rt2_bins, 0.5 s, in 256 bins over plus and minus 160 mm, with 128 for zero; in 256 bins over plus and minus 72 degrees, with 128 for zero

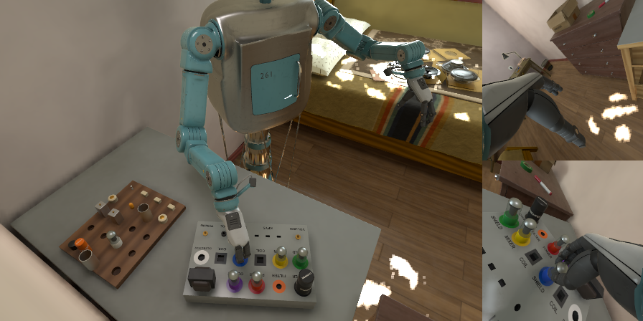R 522 -363 109, 4 0 -100, 97 -23 4, 19, tips 15 29 123, 24 62 125, 5 63 125. L 394 425 205, 0 0 -100, -100 0 0, 96, tips 15 12 123, 21 -106 124, 4 -106 125. Base. Camera 862 -517 816, -64 32 -70, 47 88 -3

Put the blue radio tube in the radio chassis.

0 131 127 144 128 128 128 190 125 96 141 131 143 133 128 145 135 128 128 128 128 128 128 0 128 128 128 128 128 128 128 128 128 128 128 128
